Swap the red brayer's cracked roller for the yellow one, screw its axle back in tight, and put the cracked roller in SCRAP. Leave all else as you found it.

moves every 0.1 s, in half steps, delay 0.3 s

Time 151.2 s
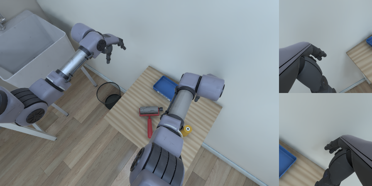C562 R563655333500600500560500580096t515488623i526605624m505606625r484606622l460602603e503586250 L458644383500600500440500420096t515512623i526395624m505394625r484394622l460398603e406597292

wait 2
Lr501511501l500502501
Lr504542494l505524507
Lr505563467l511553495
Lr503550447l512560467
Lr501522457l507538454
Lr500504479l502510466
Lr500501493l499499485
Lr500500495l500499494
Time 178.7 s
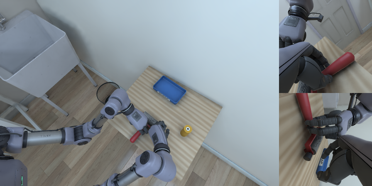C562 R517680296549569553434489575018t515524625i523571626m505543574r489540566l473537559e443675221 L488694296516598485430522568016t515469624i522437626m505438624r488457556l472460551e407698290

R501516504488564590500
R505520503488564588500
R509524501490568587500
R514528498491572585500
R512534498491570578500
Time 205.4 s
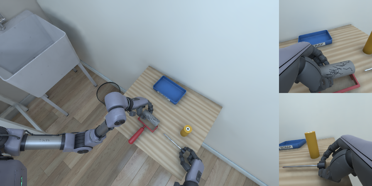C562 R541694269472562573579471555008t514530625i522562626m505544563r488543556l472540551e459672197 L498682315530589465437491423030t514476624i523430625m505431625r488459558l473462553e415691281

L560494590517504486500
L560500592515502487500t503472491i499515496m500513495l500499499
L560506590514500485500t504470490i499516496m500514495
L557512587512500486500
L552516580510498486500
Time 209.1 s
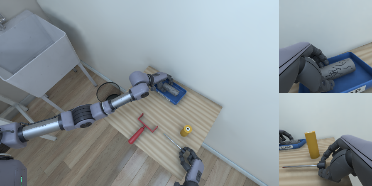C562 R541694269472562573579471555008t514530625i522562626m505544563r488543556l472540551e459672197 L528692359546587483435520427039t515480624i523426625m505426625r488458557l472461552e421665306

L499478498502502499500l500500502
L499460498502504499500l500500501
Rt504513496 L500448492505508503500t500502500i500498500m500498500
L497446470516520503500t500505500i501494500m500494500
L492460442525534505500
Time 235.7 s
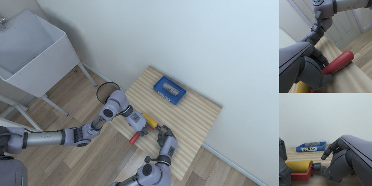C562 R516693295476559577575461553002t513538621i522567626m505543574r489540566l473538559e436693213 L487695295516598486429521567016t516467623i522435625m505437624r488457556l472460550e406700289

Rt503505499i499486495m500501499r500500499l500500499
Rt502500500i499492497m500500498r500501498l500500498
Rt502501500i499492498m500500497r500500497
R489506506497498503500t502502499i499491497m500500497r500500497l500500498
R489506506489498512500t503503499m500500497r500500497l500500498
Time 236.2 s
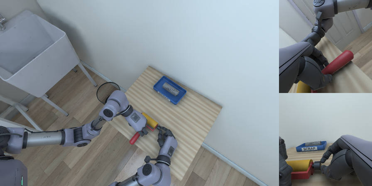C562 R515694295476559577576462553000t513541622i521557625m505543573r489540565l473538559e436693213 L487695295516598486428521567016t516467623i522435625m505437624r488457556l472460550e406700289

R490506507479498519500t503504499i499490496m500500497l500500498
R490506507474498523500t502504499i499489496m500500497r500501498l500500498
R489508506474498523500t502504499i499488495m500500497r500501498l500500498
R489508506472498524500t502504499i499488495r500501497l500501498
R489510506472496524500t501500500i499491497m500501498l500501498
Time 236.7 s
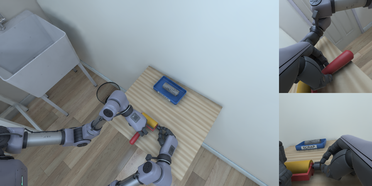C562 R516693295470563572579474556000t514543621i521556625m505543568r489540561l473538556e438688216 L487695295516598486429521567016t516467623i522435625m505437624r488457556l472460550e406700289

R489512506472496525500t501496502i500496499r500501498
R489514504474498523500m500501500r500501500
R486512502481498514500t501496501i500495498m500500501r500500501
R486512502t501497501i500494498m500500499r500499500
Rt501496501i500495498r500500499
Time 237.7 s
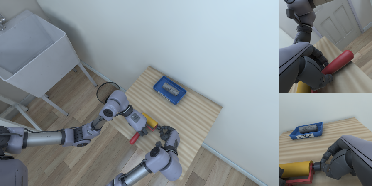C562 R516693296454570554581509558000t515545621i521556625m505544564r488542557l473539553e446672219 L487695295516598486429521567016t516467623i522435625m505437624r488457556l472460550e406700289

R485510500493498504500t501502500i499489496
Rt502503499i499488495
Rt502502499i499489495
R485512500499496503500t501501500i499490496
Rt501495501i500495498m500500502r500499502l500500502
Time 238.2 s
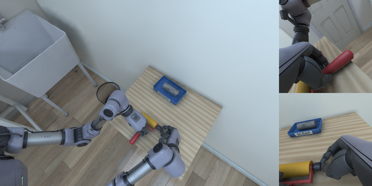C562 R516693296449571548580520556000t514545621i521556625m505544563r488543556l472540551e449664220 L487695295516598486429521567016t516467623i522435625m505437624r488457556l472460550e406700289

Rt501486503i501505500m500500506r500499505l501498505
Rt500480504i501512501m500501508r500497507l501498506
Rt500478504i501514501m500500506r500498507l501498506
Rt500475504m500499505
R486506502t501474504i500504500r500500503l500500502
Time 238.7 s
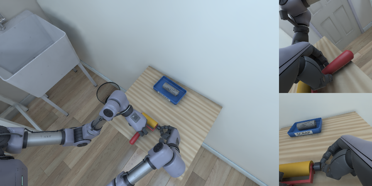C562 R516693296448571548580520557000t515544620i521557624m505544567r488542560l473538554e449663220 L487695295516598486429521567016t516467623i522435625m505437624r488457556l472460550e406700289

Rt502473504i500500501r500500501
R494504500501498497500t501491501i500499500m500500501
R497502497512498490500t500505500
R495502497525496480500t500509500
R490504501545492463500
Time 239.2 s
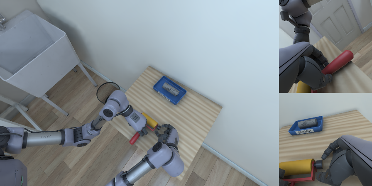C562 R514694296447570547579521557024t515517625i522570626m505543574r489540566l473537559e449664220 L487695295517598486429522567016t516467623i522435625m505437624r488457556l472460550e406699289

R490504501558490452500t500504500
R491504499551492457500
R495502497537494470500i500499500
R497502499520496485500t500505500i500495500
Rt499508500i499492500
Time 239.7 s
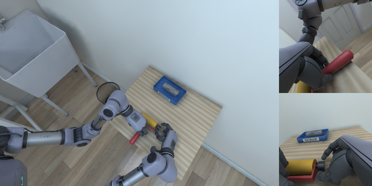C562 R514694298464564568575477562017t516524625i522569625m505543574r489540566l473537559e440686215 L487695295516598486429522567016t516467623i522435625m505437624r488457556l472460550e406699289

Rt499500500i499490500
R497502499500500500500t500510497i500493497m500500499r500500499
Rt502525491i499482491m500500497r500500497l500500498
Rt504539482i498471482
Rt505541480i497468480m500500497r500500497l500500497
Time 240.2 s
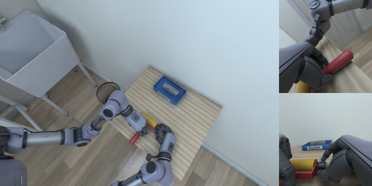C562 R513694298468558575571462560011t516526625i522561626m505543574r489540566l473537559e439689214 L487695295516598486429522567016t516467623i522435625m505437624r488457556l472460550e406699289

Rt506541480i497466480m500500497r500500497
R501502497498500501500m500500497l500500498
R501500497488500508500m500500497r500500497l500500498
R502500499478500515500m500500497l500500498
R504500501472500519500m500500497r500501497l500501498
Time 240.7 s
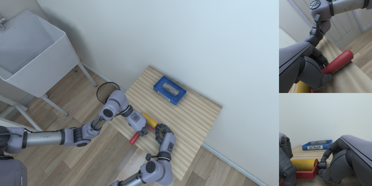C562 R513694298468558575571462560007t514530624i522560624m505544570r489540561l473537556e439689214 L487695295517598486429522567016t516467623i522435625m505437624r488457556l472460550e406699289

R504500499471500522500
R504500499471500522500t509541480m500500497r500501498l500501498
R504502499471500520500
R504502499471500520500t511542479i497469482m500501498r500501499l500501498
R503502497472498519500
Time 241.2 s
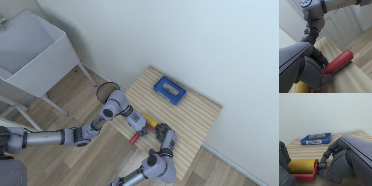C562 R513694299460565564575483564007t511529624i521558624m505544566r488541558l473538553e443681217 L487695295517598486429522567016t516467623i522435625m505437624r488457556l472460550e406699288

R502502493481498512500t514543479i498472484m500501499r500501499l500501499
R500502492489500506500
R500502492
R499502496500500500500 L499502496500500500500
Rt516544478i498473485l500501500
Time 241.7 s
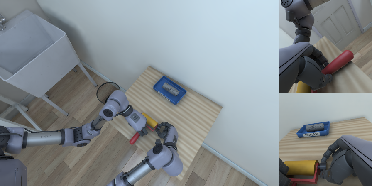C562 R514694299448569550575509565007t509527624i521556622m505545563r488542556l472540551e449665220 L487695295516598486429522567016t516467623i522435625m505437624r488457556l472460550e406700288

hold
hold
hold
hold
R499502496502498499500t513533487i499481491 L497504499
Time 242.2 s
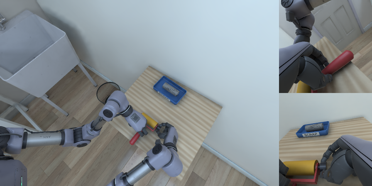C562 R514694299449569551576508565008t509527624i521556622m505545562r488543556l472541551e449666220 L487695295517598486428522566016t516467623i522435625m505437625r488457556l472460550e406699288

R499502496503498497500t504510498i499494498
Rt500499500i500500501
R499502498500500500500i500501500
hold
Rt500500499i500501499
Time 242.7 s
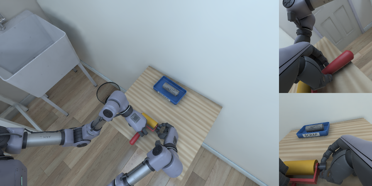C562 R514694299450569552575506565009t509526624i521556622m505545562r488543556l472541551e448668219 L487695295517598486428522566016t516467623i522435625m505437625r488457556l472460550e406699288

R497502499t500498499i500503500
R499500498t503494500i501510502m500499504r500499503l500499503
R503492497t505492500i502518503m500498507r500499505l500499504
R508480491t504494500m500499509r500499505l500499504
R510464480t503498500i501508501r500499506l500499504 L497502499
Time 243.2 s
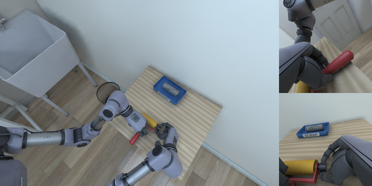C562 R514694299450569552576506565013t509524624i522559622m505545562r488543556l472541551e448668219 L487695295517598486429522566016t516467623i522435625m505437625r488457556l472460550e406699288

R511452469t502501500i500501500m500501504r500499505l500499504 L498500501
R506442454i500499500m500500503r500499504l500499503 L503500503500492500500
R500442446i500498500m500500502l500499502 L511500509500484500500
R496454455 L517502514500474500500
R497468470l500499501 L521500519500466500500
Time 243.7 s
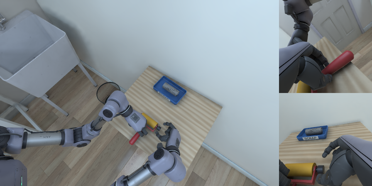C562 R516686293450569552576506565027t515518624i523576625m505544573r489540564l473539558e450668217 L487695295517598486428522566016t516467624i522435625m505437625r488457556l472460550e406700288

R500484485 L521500521500464500500
L524502522502464499500t508462480i498519493m500521490
R500500500 L523502520502464499500
L523500520501462502500
L523502520501462502500
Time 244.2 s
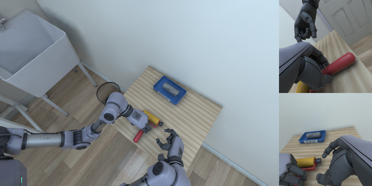C562 R515677285450569552576506565025t515518624i523574625m505543574r489540566l473537559e451671214 L491695298519598490415522547016t513467623i522436625m505436625r488457556l472460550e406700285

L523502520502464499500
L517502515502470499500
L514502512500476500500t506470487i499515495m500516493
Lt502489497i500505499m500506498
L503502503t500501500i500499500m500500501
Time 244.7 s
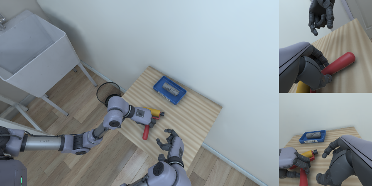C562 R515677285450569552575506565025t515518624i523574625m505543574r489540566l473537560e451670214 L498695304522598498403522514016t514467623i522436625m505436625r488457556l472460550e409699277

Lm500499500
Li500499500
Lt500500499i500499500m500499499
Lt500502500i500497500m500497500
Lt500509500i501493500m500493500r500501503l500501503
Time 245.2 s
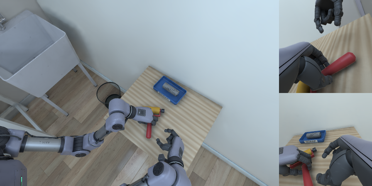C562 R515677285450569552575506565025t515518624i523574625m505543574r489540566l473537560e451670214 L500695306522598499403522507021t514470624i522434625m505434626r488457556l472460550e409698276

Lt500514501i501490500m500490500r500502506l500501504
Lt500516501m500493500r500503507l500501504
Lt500515501i500496500m500497500r500501506l500501505
Lt500512501i500500501r500500504l500501504
Lt500511501i500502500l500501504
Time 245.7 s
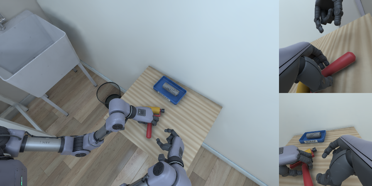C562 R516677285450569552575506565025t515518624i523574625m505543574r489540566l473537560e451670214 L500694306522598499403522507035t515476623i523425625m505426625r488459560l473461554e409698276

hold
Lr500500501
hold
L496506499
L496498499
L496484499t499507500
L491462505t499503500
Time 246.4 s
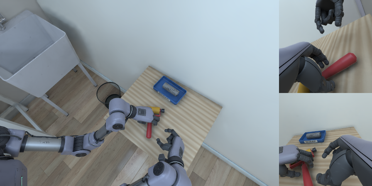C562 R516677285450569552575506565025t515518624i523574625m505543574r489540566l473537560e451670214 L500694306522598499403522507043t515483624i523425625m505424625r489460566l473462559e409698276

L487440511t500495500
L478430522t500493500
L467432527t500493500
L468448525t500496500
L478466515
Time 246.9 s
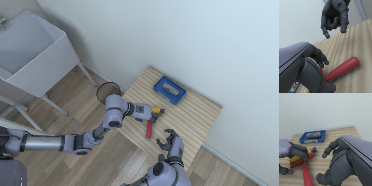C562 R515677285450569552575506565025t515518624i523574625m505543574r489540566l473537560e451670214 L497683308522598499403522507046t515485625i523425625m505424625r489460566l473462559e412694280

L490484507
hold
hold
hold
hold
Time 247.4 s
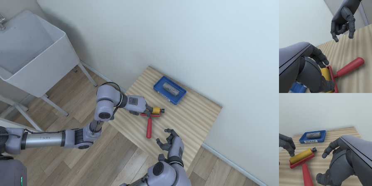C562 R515677285450569552575506565025t515518624i523574625m505543574r489540566l473537560e451670214 L492675312522598499403522507042t515482625i523425625m505424625r489460566l473462559e413692285

hold
hold
hold
hold
hold
